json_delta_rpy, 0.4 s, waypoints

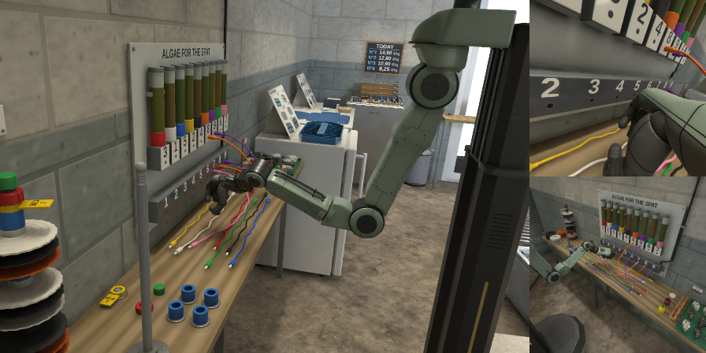R 707 -67 846, 44 2 -90, 57 -78 26, 18, tips 22 31 129, 23 82 130, 8 52 89, -14 48 79. Camera 252 1183 1400, 20 -93 -31, -97 -23 5

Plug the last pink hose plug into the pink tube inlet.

{"arm": {"position": {"x": -3.4, "y": 75.8, "z": -26.6}, "rotation": {"roll": 11.2, "pitch": 1.9, "yaw": 23.2}, "grip": 0.16, "thumb": {"thumb_x": -0.8, "thumb_y": 0.1, "thumb_z": -0.1}, "index": {"index_x": -0.2, "index_y": -0.1, "index_z": 0.0}, "middle": {"middle_x": 0.0, "middle_y": 0.1, "middle_z": -0.4}, "ring": {"ring_x": 0.0, "ring_y": 0.0, "ring_z": -0.3}}}
